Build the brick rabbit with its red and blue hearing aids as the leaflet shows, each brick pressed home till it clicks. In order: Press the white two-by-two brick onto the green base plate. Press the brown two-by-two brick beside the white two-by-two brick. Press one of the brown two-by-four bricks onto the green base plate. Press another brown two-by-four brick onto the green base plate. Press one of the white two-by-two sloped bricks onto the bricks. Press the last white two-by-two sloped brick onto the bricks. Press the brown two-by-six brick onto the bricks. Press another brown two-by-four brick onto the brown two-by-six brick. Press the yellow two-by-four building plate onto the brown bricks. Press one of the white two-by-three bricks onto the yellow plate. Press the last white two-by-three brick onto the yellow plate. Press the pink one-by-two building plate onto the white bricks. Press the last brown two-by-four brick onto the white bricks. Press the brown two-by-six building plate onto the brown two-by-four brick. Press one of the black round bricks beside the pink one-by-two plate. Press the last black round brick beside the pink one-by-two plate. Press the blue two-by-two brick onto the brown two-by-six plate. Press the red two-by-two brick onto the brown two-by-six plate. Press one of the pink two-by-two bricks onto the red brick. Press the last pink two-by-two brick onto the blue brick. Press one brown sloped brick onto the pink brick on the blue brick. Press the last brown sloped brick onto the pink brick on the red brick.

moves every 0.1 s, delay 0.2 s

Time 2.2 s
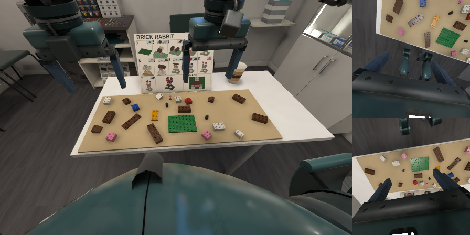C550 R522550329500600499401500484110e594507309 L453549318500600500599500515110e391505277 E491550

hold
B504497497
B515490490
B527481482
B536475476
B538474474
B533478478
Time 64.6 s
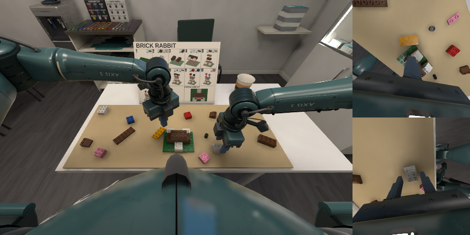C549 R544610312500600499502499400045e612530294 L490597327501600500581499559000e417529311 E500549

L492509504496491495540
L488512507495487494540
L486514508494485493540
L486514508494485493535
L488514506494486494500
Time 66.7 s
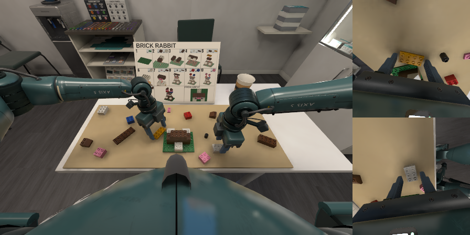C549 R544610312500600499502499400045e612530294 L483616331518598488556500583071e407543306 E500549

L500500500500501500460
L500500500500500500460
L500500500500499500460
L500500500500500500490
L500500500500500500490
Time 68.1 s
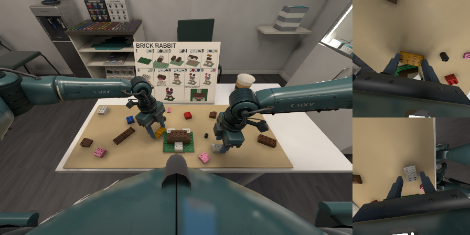C549 R544610312500600499502499400045e612530294 L483613331518598489557499582057e406542306 E500549

Re500500500 L507466497506522502500e507478504
L513468493507528503500
L521474490507531503500
L527482487506532503500
L530489486506532504500
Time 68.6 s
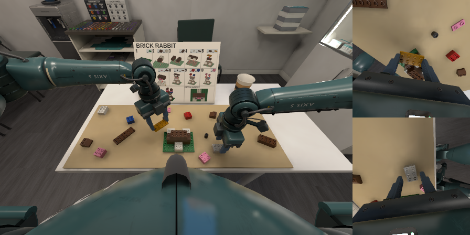C549 R544610312500600499502499400045e612530294 L488598329511599494585494552057e411532309 E500549

L531493485505530505500
L529499486504527504500
L524505489503522503500
L514509494502512502500
L505509498
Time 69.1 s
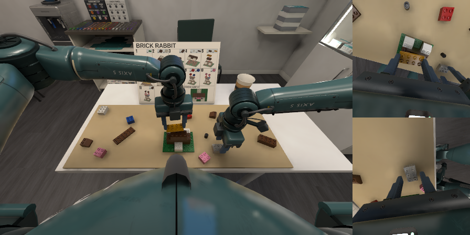C549 R544610312500600499502499400045e612530294 L503595321502600499600499503057e428530314 E500549

L501506499
hold
L500500500500501500500
hold
hold
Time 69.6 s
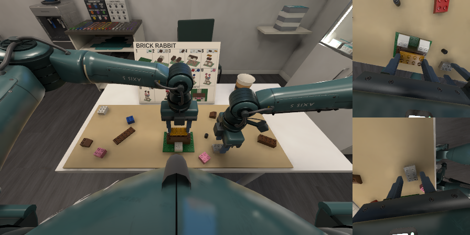C549 R544610312500600499502499400045e612530294 L504598321501600500600499499057e430531314 E500549

R500506500 L499505500
R500511500 L499509500
R500514500 L501507500
R500513500 L503502500
R500510500 L503502501
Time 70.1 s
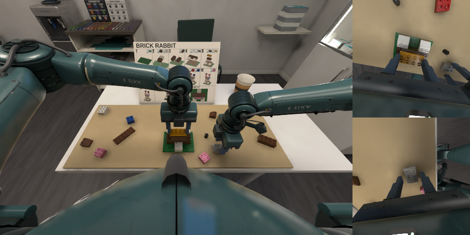C549 R544614312500600499502499400045e612532295 L504600321501600500600499499057e430532315 E500549

R500506501500500500460 L501500501
R500503501500500500460 L499500501
R500501500500500500460 L497501500
L498505499
L499510499
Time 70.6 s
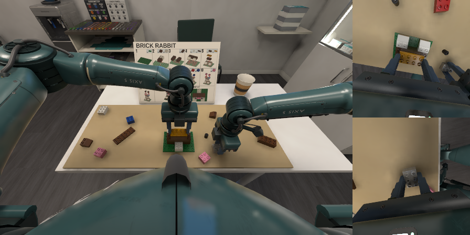C549 R544617312500600499503499400031e611534295 L504600321501600500600499499057e429532315 E500549

L500513499
L500516499
hold
hold
L499508499e500500500
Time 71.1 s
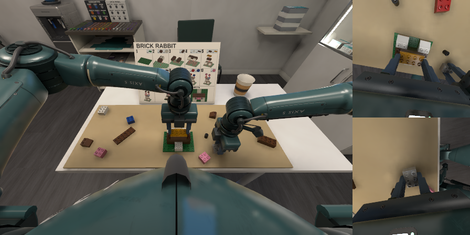C549 R544617312500600499503499400030e611534296 L504601322501600500600499499057e430533315 E500549

L499503499
L499502499
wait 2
L500502499499500500510
L500502499499500500509
hold
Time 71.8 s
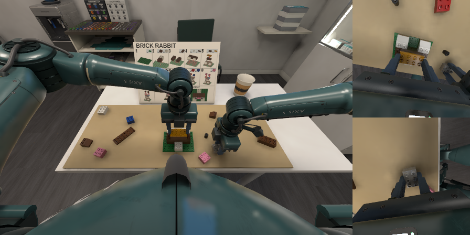C549 R544617312500600499503499400030e611534295 L504601321501600500600499499057e430532315 E500549

hold
R500499500 L500499500
R500496500 L500497500
R498489501500497500500 L497490501500499500500
R496478501500493500500 L493479503500498500500
